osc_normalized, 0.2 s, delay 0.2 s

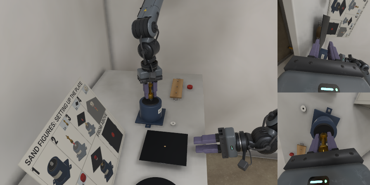R 402 -92 120, 0 0 -100, 88 48 0, 26. L 195 128 61, 97 0 -24, 24 0 97, 30. Base. Camera 244 750 640, 21 -83 -51, -98 -21 -5

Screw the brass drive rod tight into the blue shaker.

[-0.003, 0.000, 0.000, -0.001, 0.003, -0.625, 1.00, 0.000, 0.000, 0.000, 0.000, 0.000, 0.000, 0.36, 0.000, 0.000, 0.000]
